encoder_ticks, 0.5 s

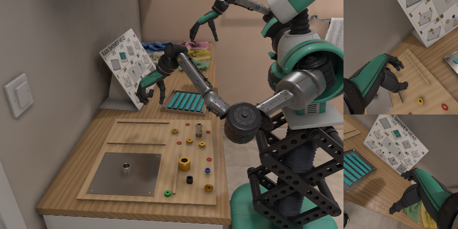R joints 75 99 -35 131 -88 80 -143, 400 -328 239, 0 0 -100, 100 0 0, 96, tips 15 -12 123, 21 106 124, 4 106 125, -13 107 122, -28 104 102. L joints 74 37 -49 101 50 -91 40, 583 135 131, -5 -1 -100, -99 11 5, 42, tips 15 -18 125, 24 -75 126, 7 -76 125, -10 -40 66, -21 -39 60. Torso joints 212. Base. Camera 398 1110 625, 10 -87 -49, -99 -10 -3
2900,3174,1649,3543,1047,2960,417,96,15,-12,123,21,106,124,4,106,125,-13,107,122,-28,104,102,2891,2475,1487,3197,2616,1014,2507,42,15,-18,125,24,-75,126,7,-76,125,-10,-40,66,-21,-39,60,212,0,0,2048

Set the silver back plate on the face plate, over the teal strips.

2900,3173,1650,3543,1046,2962,417,96,15,-12,123,21,106,124,4,106,125,-13,107,122,-28,104,102,2845,2619,1547,3139,2694,1116,2356,42,15,-18,125,24,-75,125,7,-76,125,-10,-41,66,-22,-39,60,212,0,0,2048
